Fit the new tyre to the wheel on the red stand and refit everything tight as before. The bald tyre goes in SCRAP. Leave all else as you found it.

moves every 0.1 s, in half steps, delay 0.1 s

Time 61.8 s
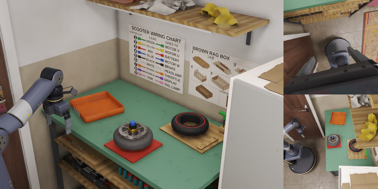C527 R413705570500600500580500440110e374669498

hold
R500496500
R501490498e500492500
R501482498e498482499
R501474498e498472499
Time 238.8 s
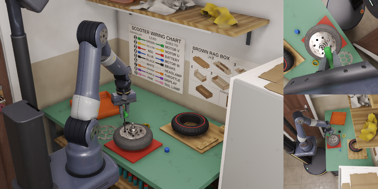C527 R477725627500600500412500453015e454604574

R500502497500382500500
R500502497500382500500
R500502497499382499500
R500502497499382499500
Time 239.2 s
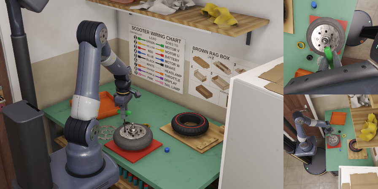C527 R477725627500600500478500402015e454604574

R500502497500382500500
R500502497500382500500
R500502497500378500500
R500502497499380499500
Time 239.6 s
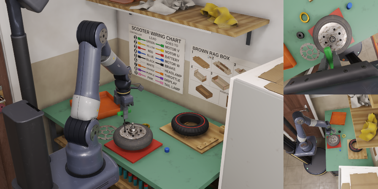C527 R477725627500600500561500421015e454604573

R500502497499382499500
R501502499500382500500
R503502497500382500500
R501502499500380500500
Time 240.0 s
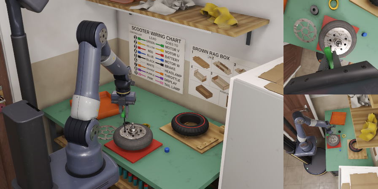C527 R477725627500600500600500496015e454604573

R501502499500382497500
R501502499500380497500
R501502499499380499500
R501502499499380499500
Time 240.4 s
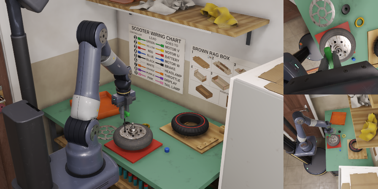C527 R477725627500600500567500575015e454604573

R501502499500380500500
R501502499501380499500
R501502499501382499500
R500502500500380497500
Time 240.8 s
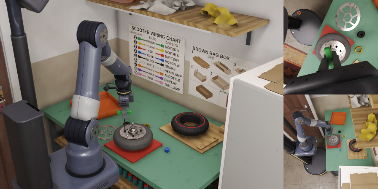C527 R477725627500600500485500599015e454604574

R500502500499388499500
R501502499500430500500
R501502499500474500500
hold
